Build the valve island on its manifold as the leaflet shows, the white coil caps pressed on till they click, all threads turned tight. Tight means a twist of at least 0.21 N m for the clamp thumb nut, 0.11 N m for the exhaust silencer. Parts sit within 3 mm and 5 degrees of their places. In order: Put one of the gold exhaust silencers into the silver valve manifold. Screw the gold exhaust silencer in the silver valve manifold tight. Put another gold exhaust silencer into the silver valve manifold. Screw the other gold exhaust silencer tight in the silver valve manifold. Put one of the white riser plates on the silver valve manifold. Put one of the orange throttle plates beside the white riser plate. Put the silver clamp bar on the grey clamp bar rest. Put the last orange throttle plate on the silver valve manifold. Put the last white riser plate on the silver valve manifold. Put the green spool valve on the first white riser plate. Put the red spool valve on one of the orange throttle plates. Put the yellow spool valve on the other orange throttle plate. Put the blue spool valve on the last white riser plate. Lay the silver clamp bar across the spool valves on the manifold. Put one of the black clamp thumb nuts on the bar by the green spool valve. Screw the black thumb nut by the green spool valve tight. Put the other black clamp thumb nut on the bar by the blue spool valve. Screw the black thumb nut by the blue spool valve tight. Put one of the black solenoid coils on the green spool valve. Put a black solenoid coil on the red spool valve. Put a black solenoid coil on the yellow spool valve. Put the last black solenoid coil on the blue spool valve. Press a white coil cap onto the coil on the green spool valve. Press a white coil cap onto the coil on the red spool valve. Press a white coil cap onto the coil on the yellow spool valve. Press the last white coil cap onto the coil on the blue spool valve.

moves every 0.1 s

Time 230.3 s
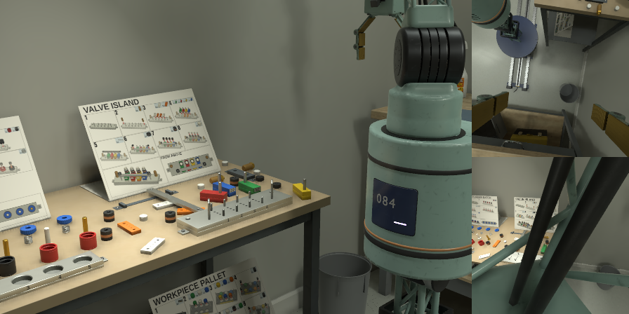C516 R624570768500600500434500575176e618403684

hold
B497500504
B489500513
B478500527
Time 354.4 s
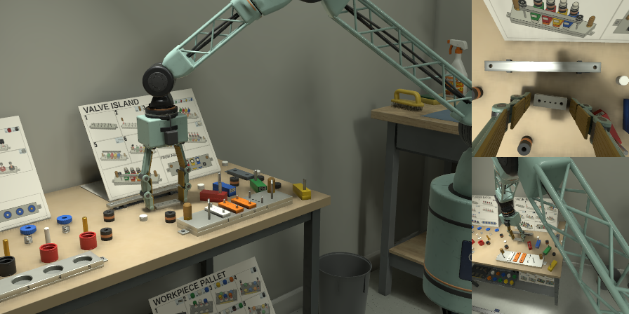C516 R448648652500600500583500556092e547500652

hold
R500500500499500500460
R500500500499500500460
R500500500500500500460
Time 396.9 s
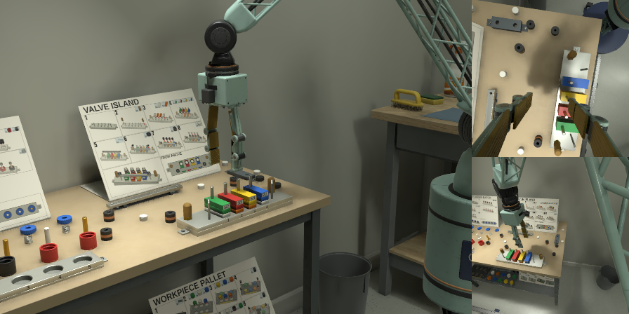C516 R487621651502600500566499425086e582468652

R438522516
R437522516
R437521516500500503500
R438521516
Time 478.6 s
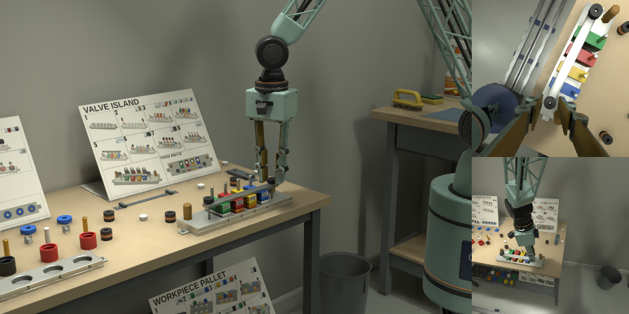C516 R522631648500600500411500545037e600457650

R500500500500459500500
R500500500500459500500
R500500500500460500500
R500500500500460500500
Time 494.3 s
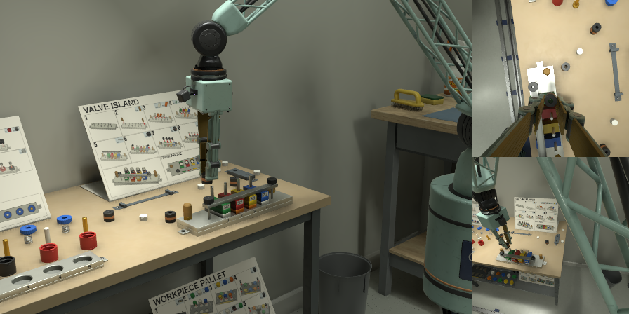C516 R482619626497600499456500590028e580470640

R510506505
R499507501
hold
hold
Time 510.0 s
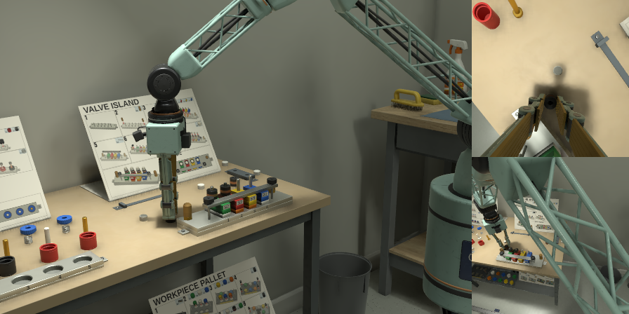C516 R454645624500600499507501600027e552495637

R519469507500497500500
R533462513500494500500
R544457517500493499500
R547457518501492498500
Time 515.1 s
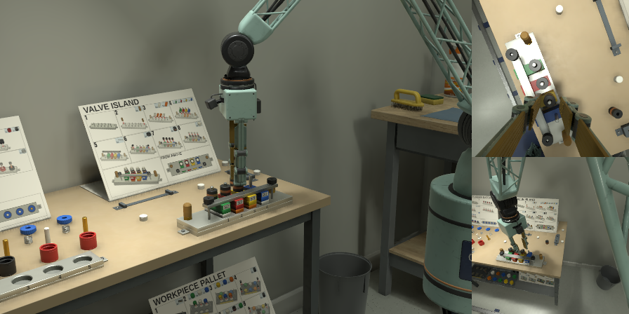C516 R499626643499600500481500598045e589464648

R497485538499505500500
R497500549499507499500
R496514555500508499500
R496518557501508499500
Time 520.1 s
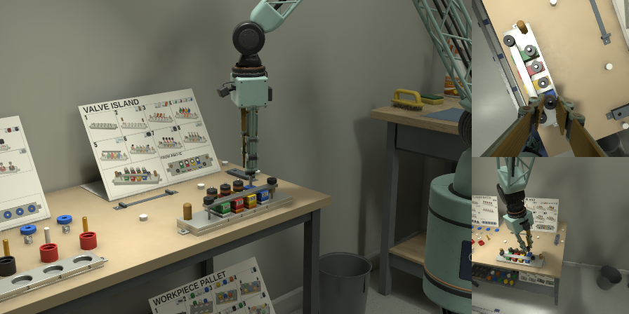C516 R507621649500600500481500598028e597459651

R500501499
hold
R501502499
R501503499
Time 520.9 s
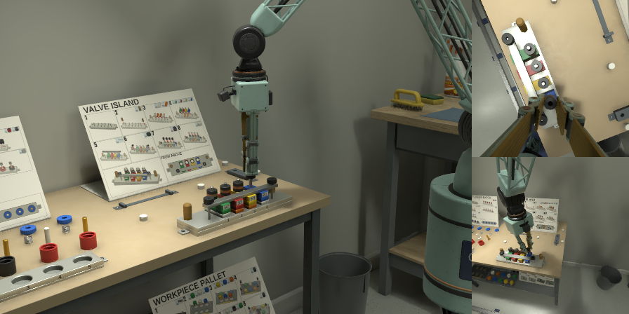C516 R508623649500600500481500598028e595460651

R500506500
R500505500
R500505500
R500505500
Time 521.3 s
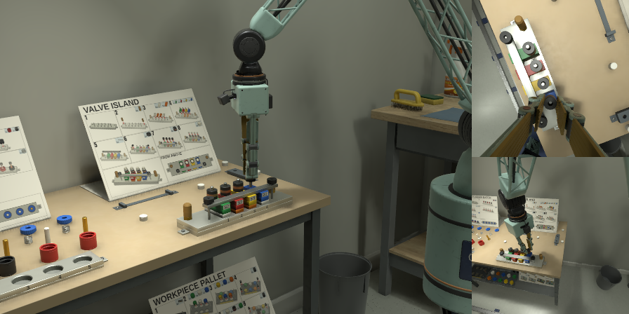C516 R508626649500600500481500598028e594460651

R500505500
R500505500
R500505500
R500506500
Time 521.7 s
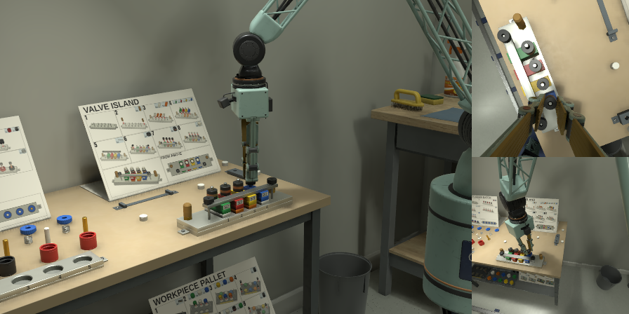C516 R508628649500600500481500598028e592461651

R500506500
R500505500
R500504499
R500502499
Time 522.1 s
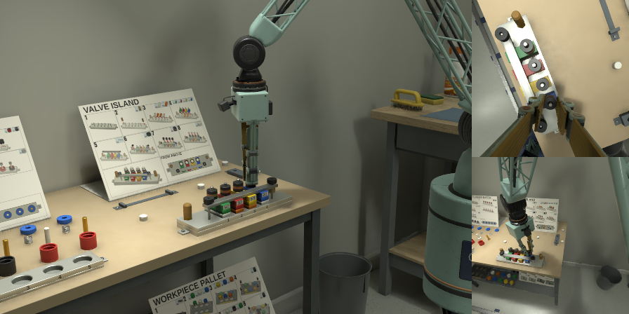C516 R508630649500600500481500598028e591462651

R500502500
R500501500
hold
hold
R500501500500500500510
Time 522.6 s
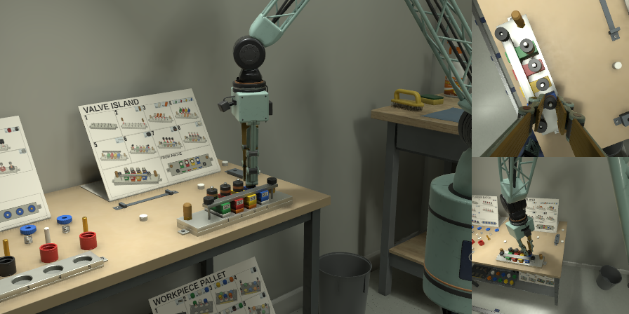C516 R508631649500600500481500598028e591462650

hold
hold
hold
R500495500
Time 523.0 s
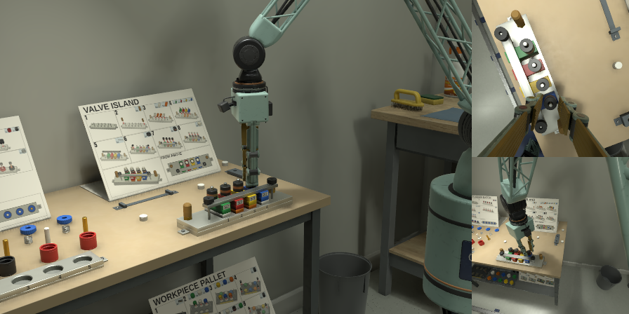C516 R508631649500600500481500598038e591462650

R500487500
R494477498
R482468494
R466474489
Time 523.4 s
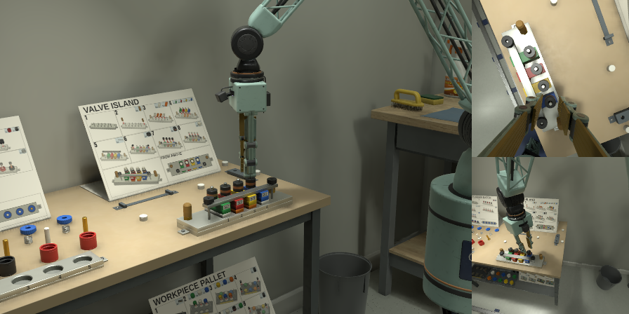C516 R506624648500600500481500598038e594460650

R451491485
R441508483
R439514482
R439513482
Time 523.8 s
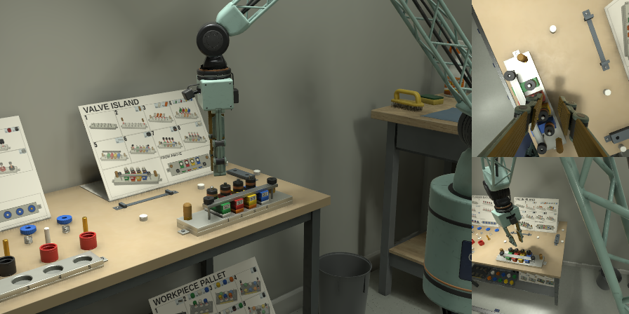C516 R486621642501600501481500598038e579470646

R438514482
R440514483
R440514482
R440514482
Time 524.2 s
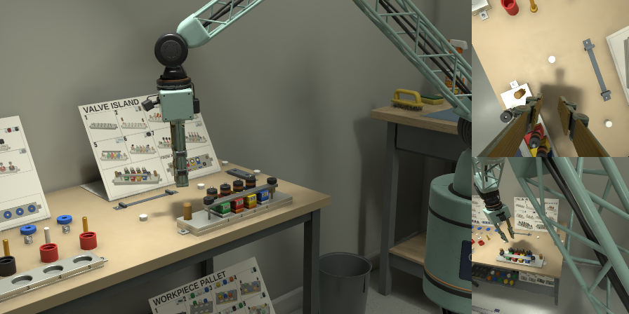C516 R458626634503600501481500598038e560487642

R440516482
R449521485
R463528490
R479528494499500504500
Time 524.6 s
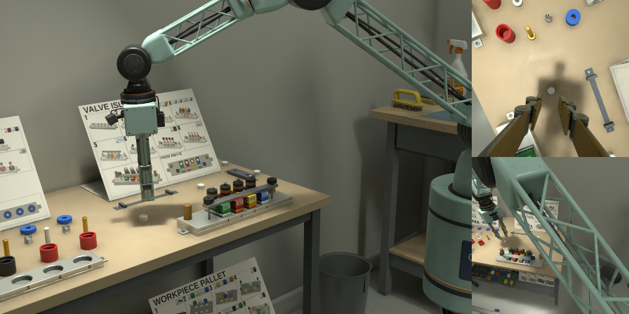C516 R439633627503600501481500598038e544505638

R491521498
R497511499
hold
hold
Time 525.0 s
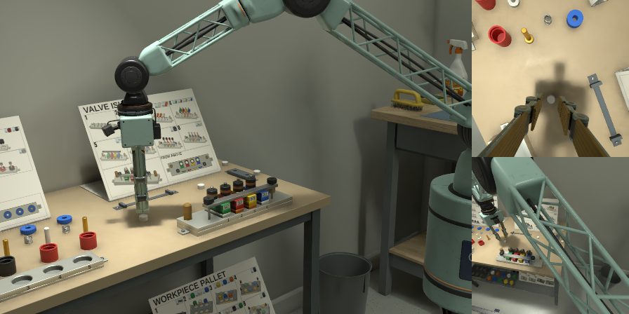C516 R435640627500600500481500598038e542508638

R501500500
hold
R500502501
R500504501
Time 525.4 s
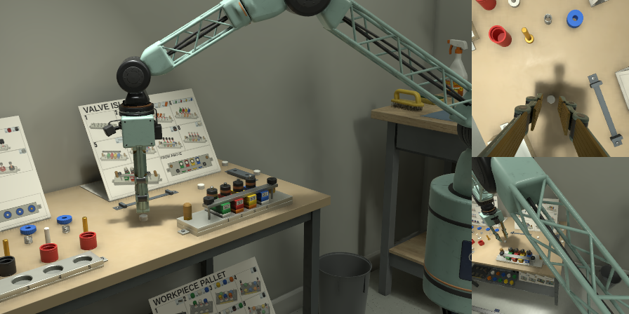C516 R435640627500600500481500598038e542507638

R500510501
R500515500
R500517500
R500513500
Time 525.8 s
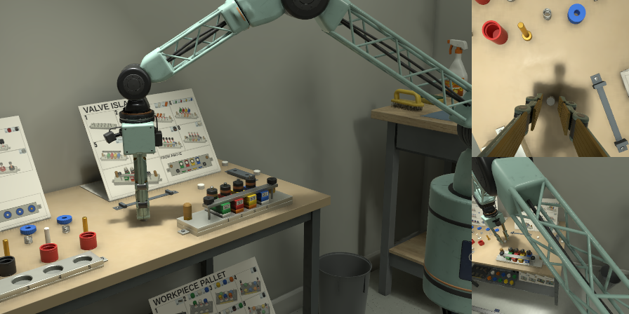C516 R435646627500600500481500598038e541509638

R500507500
hold
hold
hold
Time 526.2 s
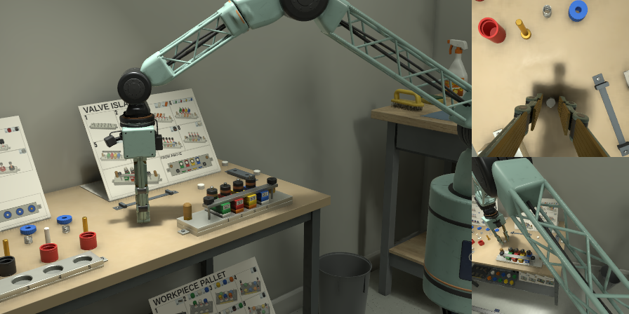C516 R435648627500600500481500598038e540510638

R500500500500499500462
hold
R500500500500500500500
hold
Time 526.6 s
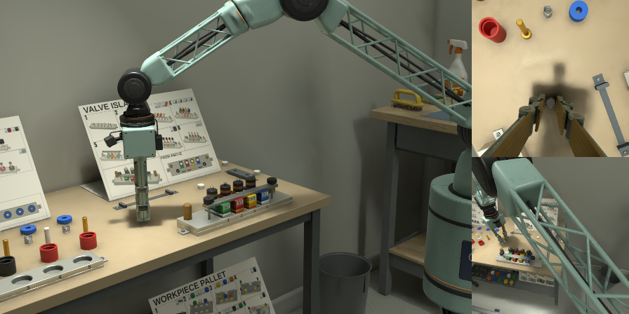C516 R435648627500600500481500598021e540510638

hold
hold
R502497500
R506490500
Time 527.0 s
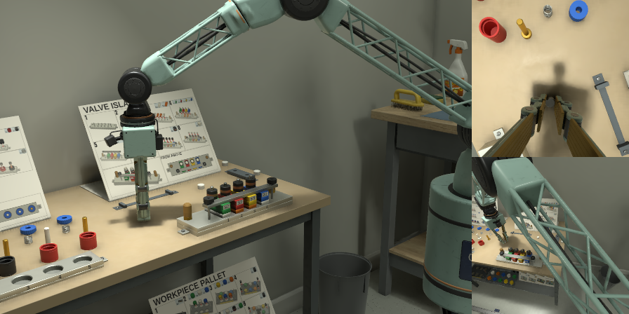C516 R436647627500600500481500598021e541510638

R518481500
R535474500
R548469499
R554467499
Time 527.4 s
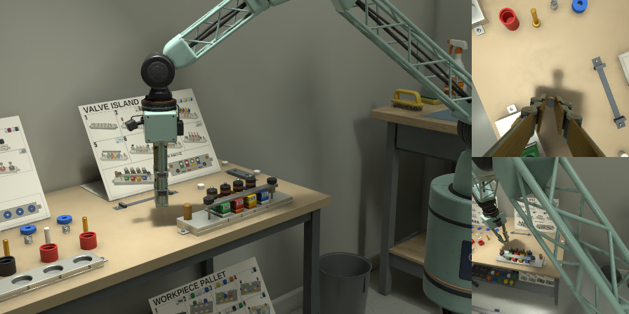C516 R451636627497600500481500598021e552495639

R556466499
R556466499
R554470499
R551477499
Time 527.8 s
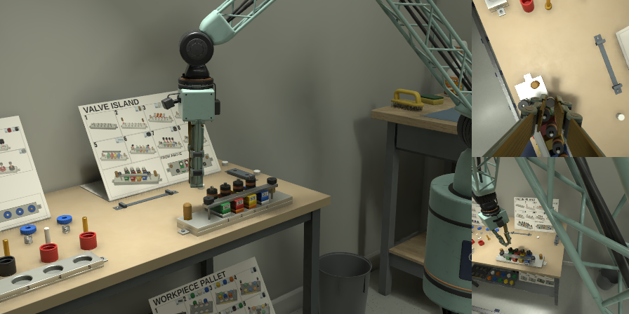C516 R474623626496600500481499598021e573475639

R538488500
R519500500
R505508500
hold
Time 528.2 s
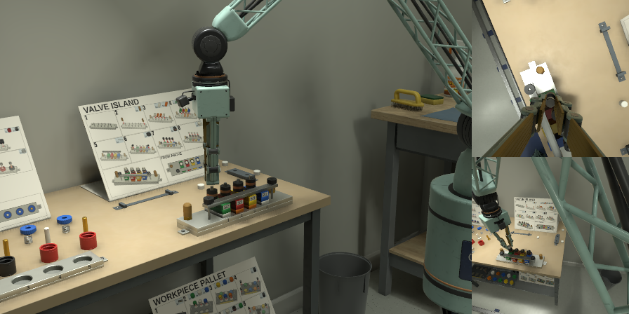C516 R482623626499600500481500598021e579470640

hold
hold
hold
R500501500
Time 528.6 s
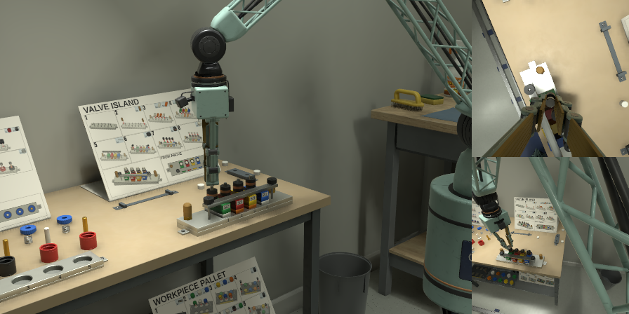C516 R482623626500600500481500598021e578471639

R500502500
R500505500
R500506500
R499508500
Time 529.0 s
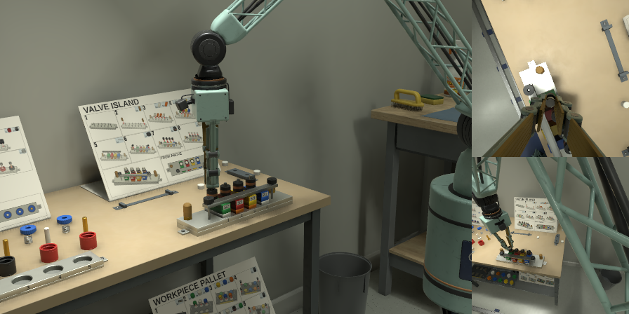C516 R482625626500600500481500598021e578472639

R499508500
R500508500
R500507500
R500507500
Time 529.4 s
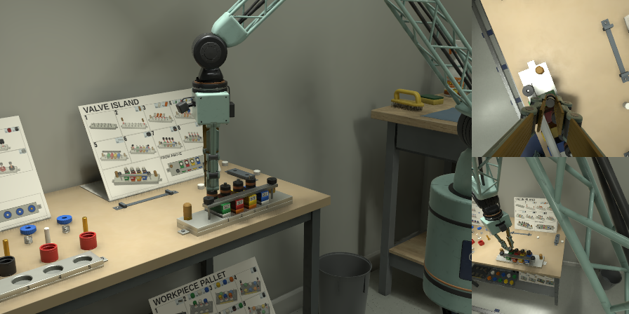C516 R482626626499600500481500598020e577472639

hold
R500504500
R500502500
R500500500
R500499500
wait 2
R500499500500500500517
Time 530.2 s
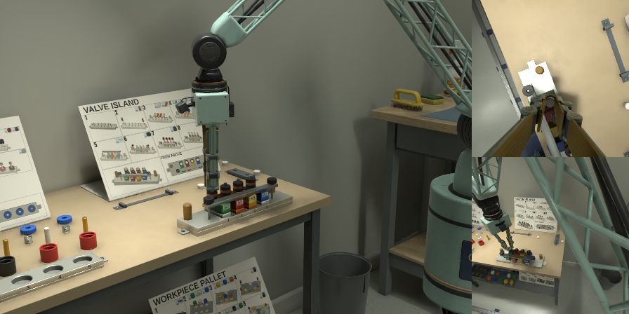C516 R482626626499600500481500598020e577472639

hold
hold
hold
hold
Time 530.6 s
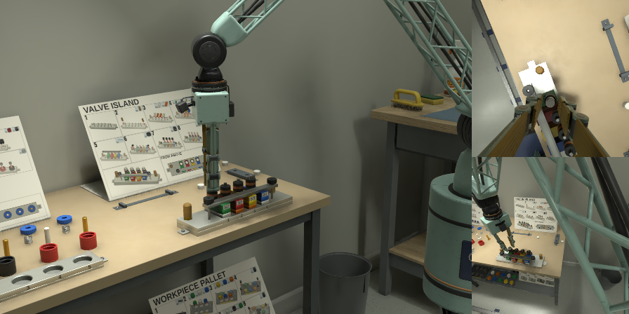C516 R482626626499600500481500598038e577472639

hold
R500495501
R500487501
R498482511500501500500
R494483529500504500500
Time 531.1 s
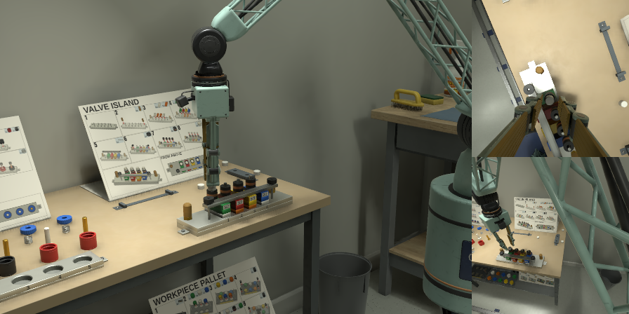C516 R482622628499600500481500598038e579470640

R491495546500506500500
R490511554500506499500
R489522558500507499500
R488525560500507500500
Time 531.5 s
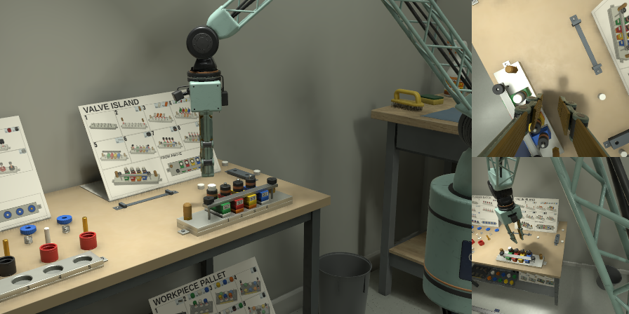C516 R478623646500600500489500599038e575473651

R489524559501507501500
R489525559502507501500
R490525558502507501500
R489523556501507501500
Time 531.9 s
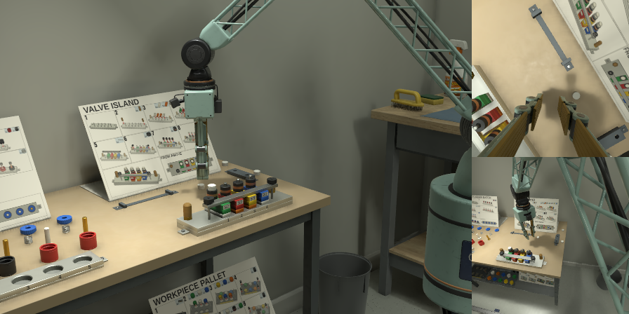C516 R473633671500600499499501600038e567480664

R491520547501506501500
R494514533502504501500
R497507518
R499503507
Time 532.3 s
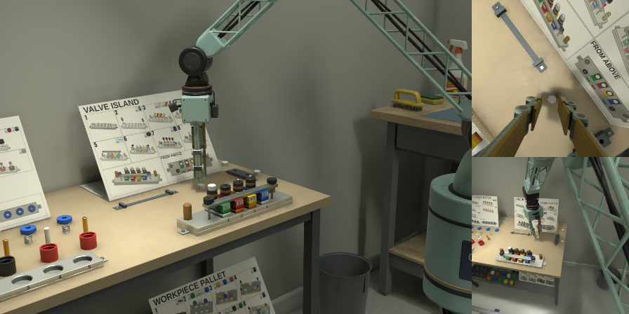C516 R470640688500600498507502600038e563485673

hold
hold
hold
R500503500
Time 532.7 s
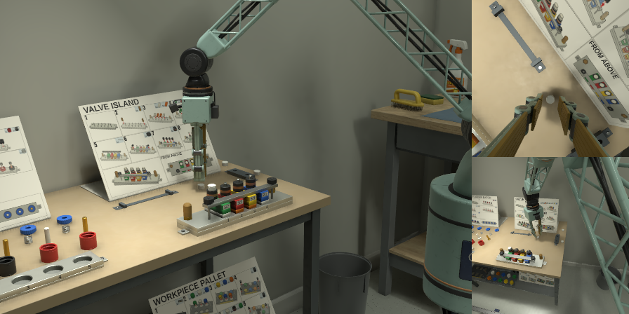C516 R470641689499600500506500600038e563485673

R500507500
R500512500500501500500
R501515500
R501514500
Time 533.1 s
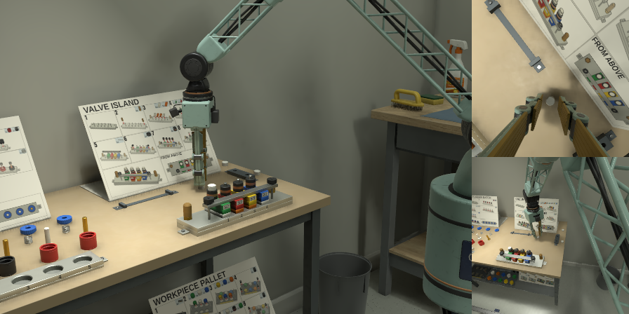C516 R470645689500600500507500600038e561487673

R500510500
R500505500
hold
hold
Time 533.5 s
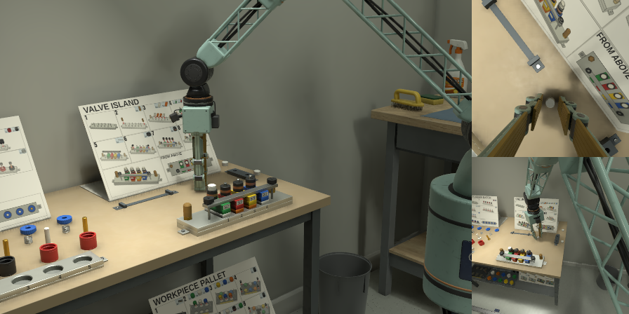C516 R470648689499600500507500600038e560488673

R500499500
R500499500500500500462
R500500500
hold
hold
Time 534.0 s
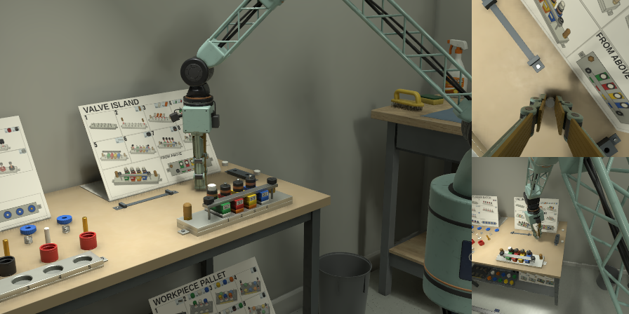C516 R470648689499600500507500600021e560488673

hold
hold
R500499499
R501493496
R504486491501499500500
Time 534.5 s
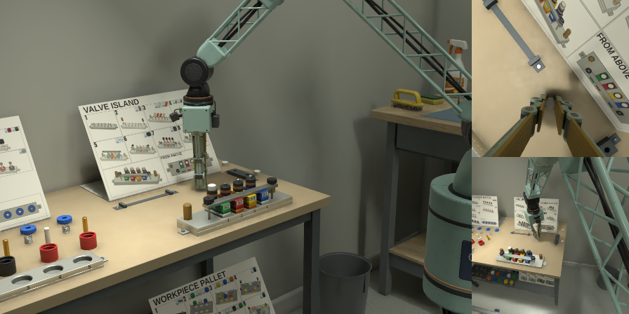C516 R470647689499600500507500600021e561487673

R509480476501496500500
R514478459500494499500
R517476449500493499500
R519475447500493499500
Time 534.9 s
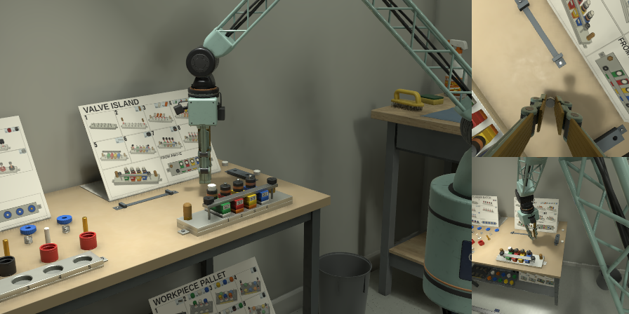C516 R475638674498600501500499600021e568479664

R520474446499493498500
R519473446499492498500
R519474446498492498500
R519474447498493498500
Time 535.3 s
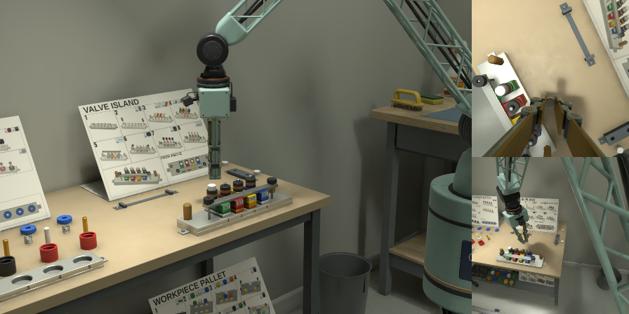C516 R484627651498600502489498599021e579470651

R518480451498494498500
R515488457498494498500
R509499473498496499500
R503508489
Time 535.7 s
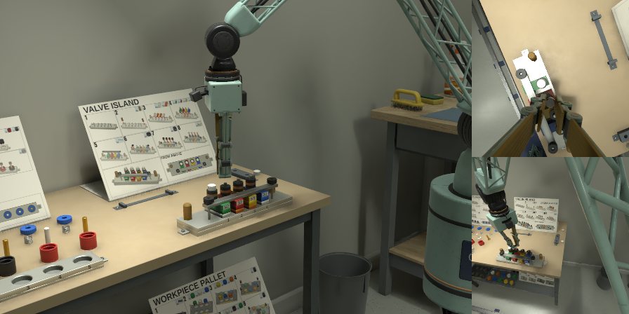C516 R490621634499600502481498598021e585466643

R500508499
R499504501499500499500
hold
hold
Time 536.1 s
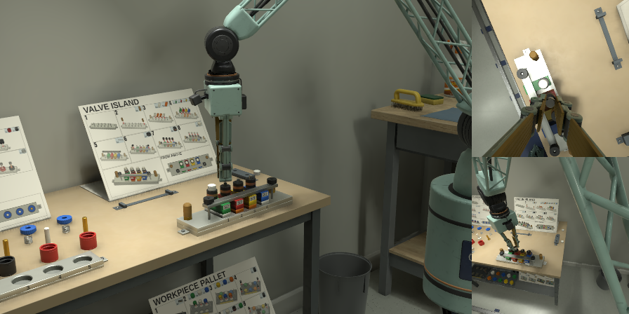C516 R490623634500600500481500598021e584467643

R501501500
R501502500500500501500
R501504500
R500506500
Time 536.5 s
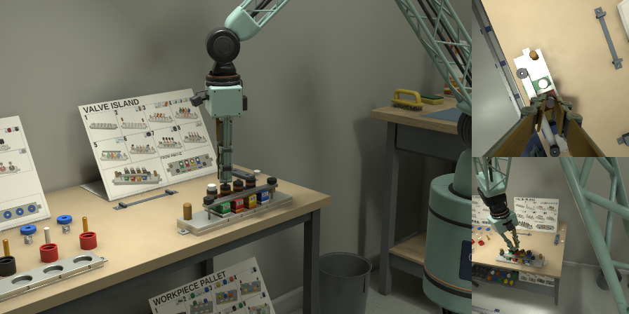C516 R490624634499600500481500598021e584467643

R500507500
R500508500
R500507500
R499508500
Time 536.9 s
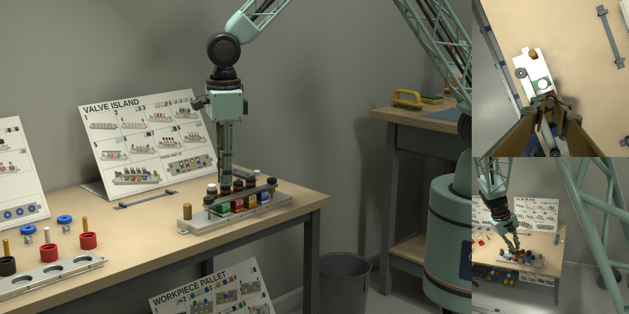C516 R491627634499600500481500598021e583468643

hold
hold
R500505500
R500502500
R500501500
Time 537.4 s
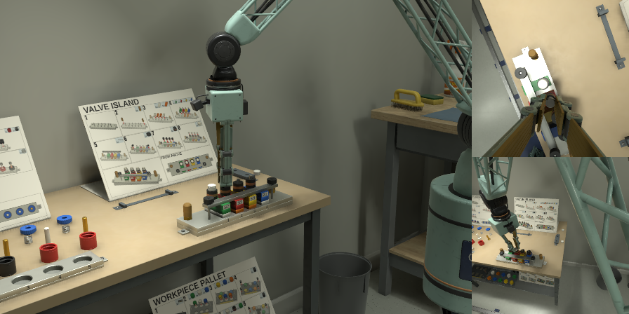C516 R490627634499600500481500598021e583468643

R500499500
hold
hold
R499499500500500500517
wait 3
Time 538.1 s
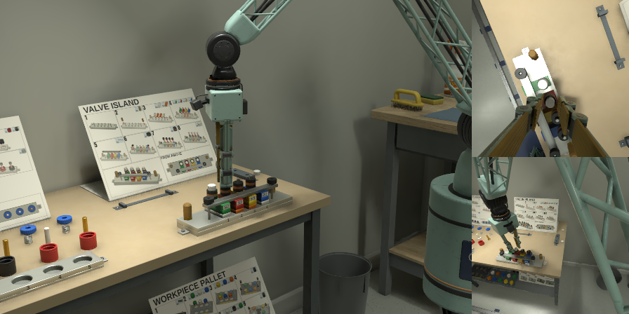C516 R490626634499600500481500598038e583468643

hold
hold
R500496501
R500488504
R500485517500502500500
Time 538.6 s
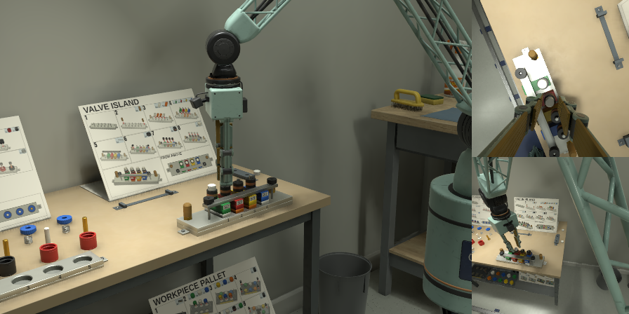C516 R490624634499600500481500598038e584467644

R499489537500505500500
R499496555500508499500
R499499563500509499500
R498500565500509500500
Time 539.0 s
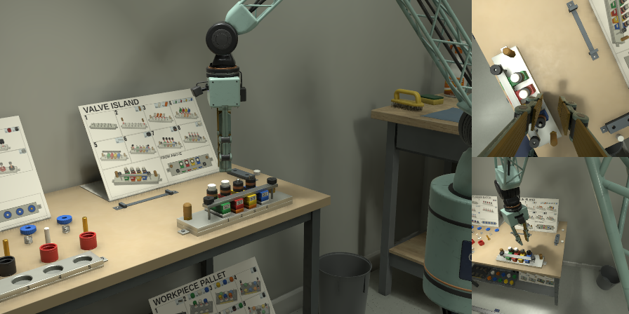C516 R490621655500600500491500600038e585466654

R498501564501508500500
R499501565501508500500
R498502565502508500500
R498501566502509500500
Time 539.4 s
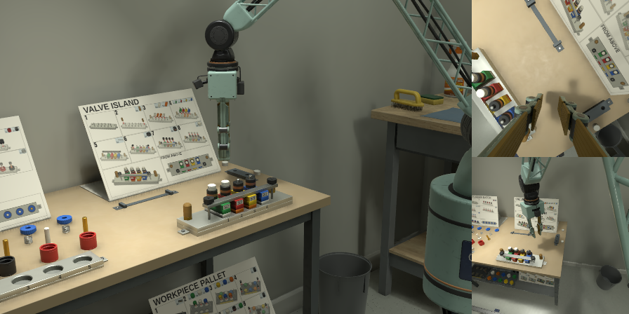C516 R489621682499600498503502600038e584467667

R498501565502509500500
R498501565502509500500
R498501565502508500500
R498502565502508500500
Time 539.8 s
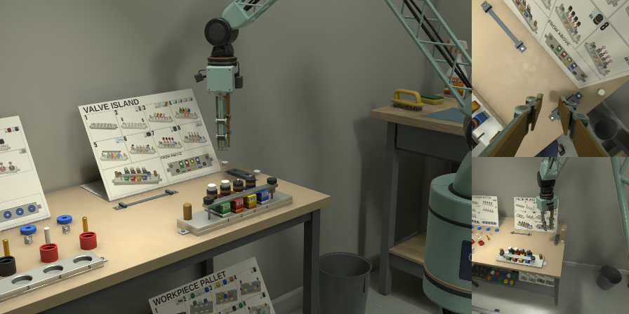C516 R488622709500600498515502599038e582471681

R498502565503509500500
R498502564503509500500
R498504563502510500500
R498511555502509500500
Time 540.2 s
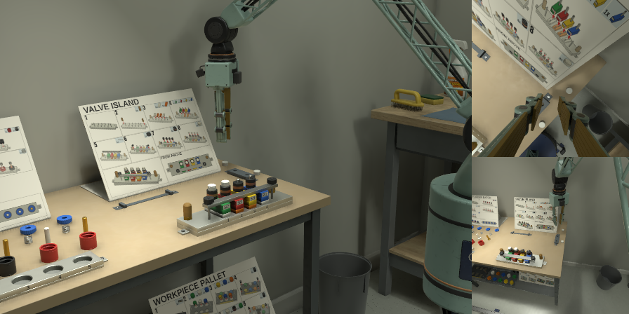C516 R487622736500600498528502596038e579477696

R498525541
R498534524
R500536511
R500530502
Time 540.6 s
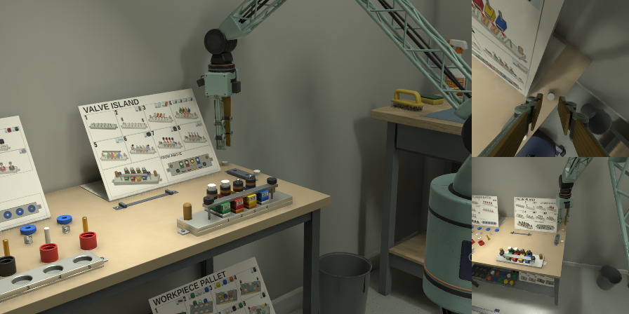C516 R487632748501600498532501595038e574485704

R500521499
R500511499
hold
hold
